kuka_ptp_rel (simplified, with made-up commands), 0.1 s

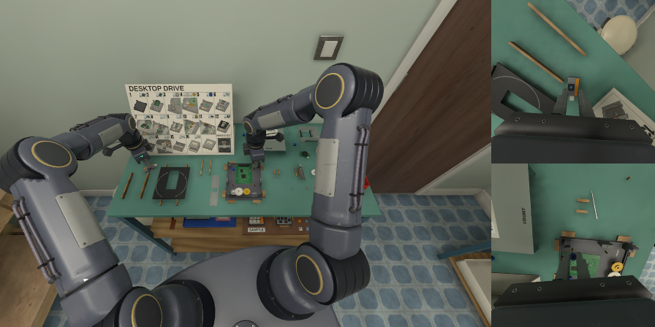R joints -2 45 2 96 -31 46 -58, 497 -177 57, -1 -1 -100, -100 8 1, 12. L joints 10 60 10 61 -33 62 -59, 621 255 40, 0 1 -100, 94 34 0, 19. Torso joints 541. Base. Head -15 54. Camera 44 -18 724, 56 -15 -82, -26 -97 0

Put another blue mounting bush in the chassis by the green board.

R: PTP_REL {A1 0.08, A2 0.48, A3 -0.13, A4 0.01, A5 -0.20, A6 -0.51, A7 0.15}
R: GRIP(0.0)
